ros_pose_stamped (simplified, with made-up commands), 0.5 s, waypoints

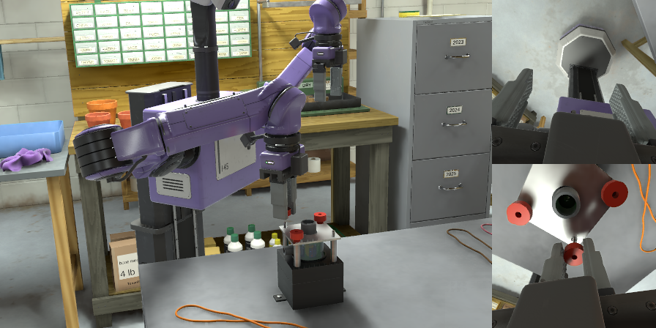R 428 -309 167, 0 1 -100, -3 -100 -1, 23. L 325 152 322, 0 0 -100, 0 -100 0, 94. Base. Camera 920 -1253 550, -50 82 -26, 86 51 -4
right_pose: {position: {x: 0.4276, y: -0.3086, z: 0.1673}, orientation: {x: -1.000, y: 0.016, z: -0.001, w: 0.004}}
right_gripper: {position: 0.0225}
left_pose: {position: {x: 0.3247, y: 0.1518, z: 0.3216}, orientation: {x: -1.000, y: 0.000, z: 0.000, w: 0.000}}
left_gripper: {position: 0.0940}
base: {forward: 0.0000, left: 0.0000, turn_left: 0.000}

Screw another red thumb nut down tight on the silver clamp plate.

right_pose: {position: {x: 0.4289, y: -0.3099, z: 0.1568}, orientation: {x: -1.000, y: 0.009, z: -0.002, w: 0.002}}
right_gripper: {position: 0.0001}
left_pose: {position: {x: 0.3245, y: 0.1525, z: 0.3215}, orientation: {x: -1.000, y: 0.000, z: 0.000, w: 0.000}}
